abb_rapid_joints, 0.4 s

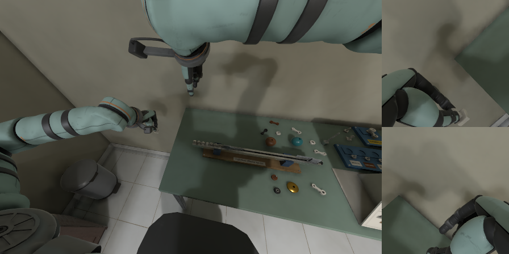R joints 125 30 -74 96 120 -117 137, 459 78 336, 0 0 -100, 100 -9 0, 13, tips 13 21 105, 13 58 105, 5 36 62. L joints 47 79 -38 137 76 -89 98, 448 237 141, 2 -7 -100, -100 0 -2, 0, tips 13 -34 105, 14 -45 105, 6 -38 53. Torso joints 203. Base. Head 11 41. Camera 165 19 538, 61 15 -78, 20 -98 -3
T_ROB_R: MoveAbsJ [125.2,30.0,-74.1,96.1,119.8,-117.5,137.0], vmax, fine, tool0;
T_ROB_R: g_MoveTo 13.4;
T_ROB_R: Set_thumb [12.5,21.0,104.6];
T_ROB_R: Set_index [12.9,57.5,105.4];
T_ROB_R: Set_middle [5.4,36.5,62.2];
T_ROB_L: MoveAbsJ [47.4,79.3,-38.0,137.1,75.6,-88.8,98.1], vmax, fine, tool0;
T_ROB_L: g_MoveTo 0.0;
T_ROB_L: Set_thumb [12.8,-34.1,104.6];
T_ROB_L: Set_index [13.8,-44.6,105.4];
T_ROB_L: Set_middle [5.6,-38.2,52.9];
Set_torso [203.5];
Set_base [0.0,0.0,0.0];
Set_head [11.4,41.2];

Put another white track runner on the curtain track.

T_ROB_R: MoveAbsJ [125.4,29.9,-74.1,96.1,119.9,-117.5,137.1], vmax, fine, tool0;
T_ROB_R: g_MoveTo 13.1;
T_ROB_R: Set_thumb [12.6,20.9,104.6];
T_ROB_R: Set_index [12.7,57.0,105.4];
T_ROB_R: Set_middle [5.4,36.7,62.3];
T_ROB_L: MoveAbsJ [58.3,57.2,-50.7,134.3,72.0,-109.6,120.8], vmax, fine, tool0;
T_ROB_L: Set_thumb [14.0,-42.5,102.0];
T_ROB_L: Set_index [15.5,-37.0,102.2];
T_ROB_L: Set_middle [5.6,-38.2,52.7];
Set_head [11.3,41.3];
